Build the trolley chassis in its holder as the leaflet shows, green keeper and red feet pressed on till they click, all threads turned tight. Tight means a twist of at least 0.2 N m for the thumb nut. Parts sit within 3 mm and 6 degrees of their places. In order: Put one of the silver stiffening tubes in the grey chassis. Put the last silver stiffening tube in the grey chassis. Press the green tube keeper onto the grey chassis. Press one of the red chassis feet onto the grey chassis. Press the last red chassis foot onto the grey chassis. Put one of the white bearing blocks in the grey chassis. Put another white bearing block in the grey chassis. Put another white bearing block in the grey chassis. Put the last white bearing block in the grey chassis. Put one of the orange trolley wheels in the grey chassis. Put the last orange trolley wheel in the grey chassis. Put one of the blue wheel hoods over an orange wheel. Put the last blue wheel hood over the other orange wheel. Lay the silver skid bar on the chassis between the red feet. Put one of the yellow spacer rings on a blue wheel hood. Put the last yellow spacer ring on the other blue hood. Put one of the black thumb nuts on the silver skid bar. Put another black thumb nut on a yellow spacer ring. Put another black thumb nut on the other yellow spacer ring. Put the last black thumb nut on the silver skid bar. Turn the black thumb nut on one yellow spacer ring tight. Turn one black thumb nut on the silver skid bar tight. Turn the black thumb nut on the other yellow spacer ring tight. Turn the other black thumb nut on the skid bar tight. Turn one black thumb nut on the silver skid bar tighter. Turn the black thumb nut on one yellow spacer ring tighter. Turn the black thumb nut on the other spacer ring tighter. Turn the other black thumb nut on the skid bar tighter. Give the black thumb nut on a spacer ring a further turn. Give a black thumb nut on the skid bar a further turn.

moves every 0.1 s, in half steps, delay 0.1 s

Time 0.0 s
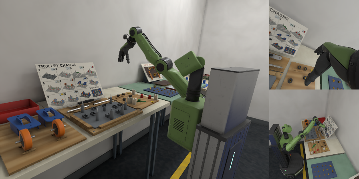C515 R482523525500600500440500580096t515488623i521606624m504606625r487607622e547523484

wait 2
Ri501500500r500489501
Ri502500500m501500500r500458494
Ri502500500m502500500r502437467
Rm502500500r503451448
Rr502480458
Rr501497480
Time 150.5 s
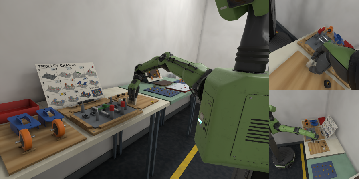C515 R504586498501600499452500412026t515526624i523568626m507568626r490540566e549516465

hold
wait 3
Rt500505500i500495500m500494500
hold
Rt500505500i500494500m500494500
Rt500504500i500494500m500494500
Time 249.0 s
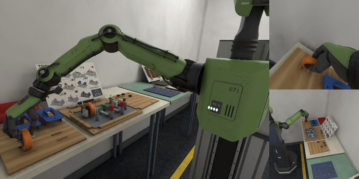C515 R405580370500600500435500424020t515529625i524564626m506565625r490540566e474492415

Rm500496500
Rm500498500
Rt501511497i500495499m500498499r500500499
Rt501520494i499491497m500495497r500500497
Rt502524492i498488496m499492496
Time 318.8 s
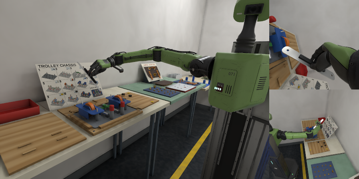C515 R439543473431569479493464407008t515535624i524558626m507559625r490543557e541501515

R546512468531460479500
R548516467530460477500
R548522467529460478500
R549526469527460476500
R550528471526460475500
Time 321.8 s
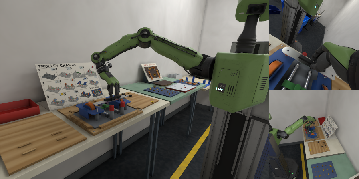C515 R474567444502600499575498434008t515535624i524558626m507559624r490543556e513486468

R501512497501500502500
hold
hold
hold
hold
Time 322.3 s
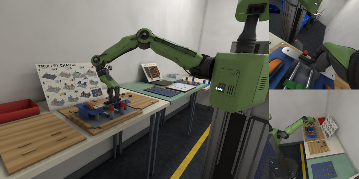C515 R474570444501600500575499434008t515535624i524558626m507559624r490543556e513487467

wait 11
R500502500502500499500
R501504502503500498500
R501506502t503526489i498487494m498487493
R500508500
R502508499
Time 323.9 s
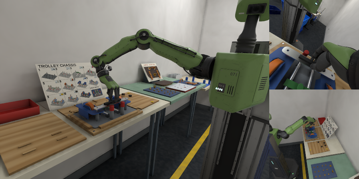C515 R474572445502600502575499434008t515535624i525558625m505559624r490543556e512488467

R502506499501500502500
R499504498
hold
hold
hold
R500504500
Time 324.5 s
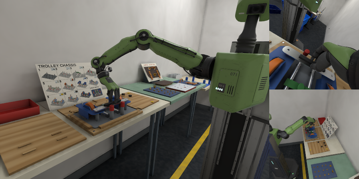C515 R474572445502600502575500434008t515535624i525558625m505559624r490543556e512488466

R502510499
R502514499501500502500
R502514499
R500508500
hold
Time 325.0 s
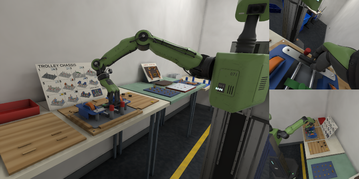C515 R474575445501600502575501434008t515535624i525558625m505558624r490543556e511489466

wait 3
Rt501514495i498494498m500494497
Rt501500500i500499500m500499500
Rt500499500i500502500m500501500
Rt500498500i501503500m500503500
R500502500t500497500i500504500m500504500
Rt500494500i500507500m500507500r500499502
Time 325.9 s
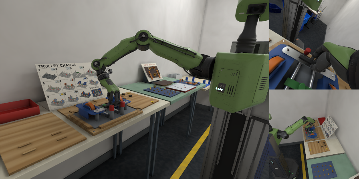C515 R474575445501600502575501434014t515532625i525560625m505562624r490543556e511489466

Ri500507500m501504501r500498506
Rt500497500i499505500r500497507
Ri499501500r500498506
Rr500499504
R500484500499502498500i500499500r500500503
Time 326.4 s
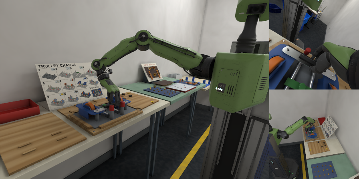C515 R474576445501600502575501434024t515527625i524567625m506566625r490540564e511489466

R499454503497504495500
R497440523495512491500
R498448558493522485500
R498466585492530484500
R499482599492534484500
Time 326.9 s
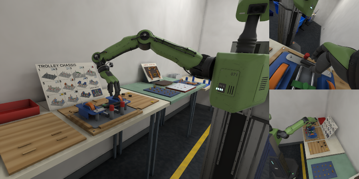C515 R474563455510599496563491423024t515527625i524566625m506566625r490540566e515489476

R503492601495534484500
R506496599496534486500
R508500598498536489500
R509504600499536491500
R512506596500534493500
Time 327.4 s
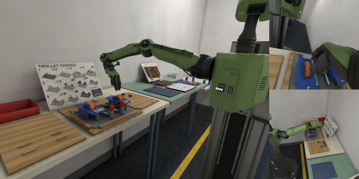C515 R476563486519597486529480406024t515527625i524566625m506566625r490540566e521500494

R513508586501530495500
R512508570502526496500
R511508552503520498500
R505506532502512499500
R503504512
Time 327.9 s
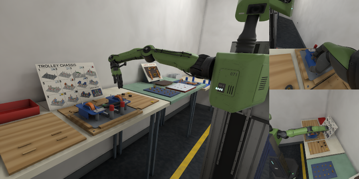C515 R479565500518597483510481402024t515527625i524566625m506566625r490540566e525507502

hold
hold
hold
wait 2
Rt500496501i499506502m500497498
Rt500485502i497519503m499485486
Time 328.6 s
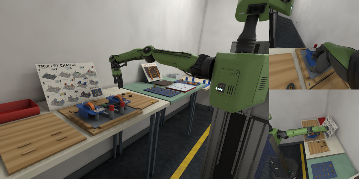C515 R479565500519597483510481402024t514527625i524567625m506566625r490540566e525507502

Rt500471501i497531501m499477467
Rt501468498i494530497m500483457
Rt501477496i494519495m501493470
hold
Rm501500495
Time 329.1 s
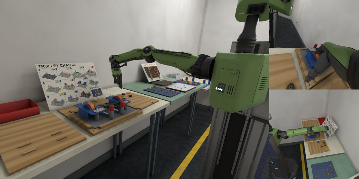C515 R479565500519597483510481402066t515491624i516602625m506542579r490540566e525507502

Rm500501496
Rt500499500
hold
hold
hold
B500500495
